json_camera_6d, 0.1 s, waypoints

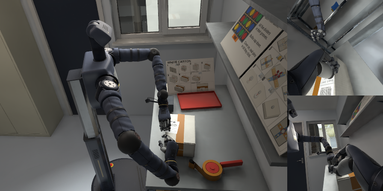R 101 242 1149, -38 -26 89, 51 -86 -3, 8, tips 15 30 124, 16 63 125, 6 43 74, -10 41 66, -21 39 60. L 122 216 1348, 11 93 35, 8 -36 93, 0, tips 13 -42 122, 22 -50 126, 3 -50 125, -12 -51 122, -27 -86 109. Base. Camera 1095, -8 -82 -57
{"right": {"position": [0.101, 0.242, 1.149], "rotation": [-0.775, -0.440, -0.455, 0.507, -0.861, -0.032], "gripper": 0.008, "thumb": [0.015, 0.030, 0.124], "index": [0.016, 0.063, 0.125], "middle": [0.006, 0.043, 0.074], "ring": [-0.010, 0.041, 0.066], "little": [-0.021, 0.039, 0.060]}, "left": {"position": [0.122, 0.216, 1.348], "rotation": [-0.991, 0.070, 0.111, 0.079, -0.356, 0.931], "gripper": 0.000, "thumb": [0.013, -0.042, 0.122], "index": [0.022, -0.050, 0.126], "middle": [0.003, -0.050, 0.125], "ring": [-0.012, -0.051, 0.122], "little": [-0.027, -0.086, 0.109]}, "base": [0.000, 0.000, 0.000]}

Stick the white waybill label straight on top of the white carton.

{"right": {"position": [0.101, 0.242, 1.150], "rotation": [-0.774, -0.440, -0.455, 0.508, -0.861, -0.032], "gripper": 0.009, "thumb": [0.016, 0.030, 0.124], "index": [0.015, 0.063, 0.125], "middle": [0.006, 0.043, 0.074], "ring": [-0.010, 0.041, 0.066], "little": [-0.021, 0.040, 0.060]}, "left": {"position": [0.130, 0.215, 1.346], "rotation": [-0.991, 0.073, 0.111, 0.078, -0.355, 0.932], "gripper": 0.001, "thumb": [0.015, -0.043, 0.122], "index": [0.022, -0.050, 0.126], "middle": [0.003, -0.050, 0.125], "ring": [-0.012, -0.051, 0.122], "little": [-0.027, -0.086, 0.109]}, "base": [0.000, 0.000, -0.001]}
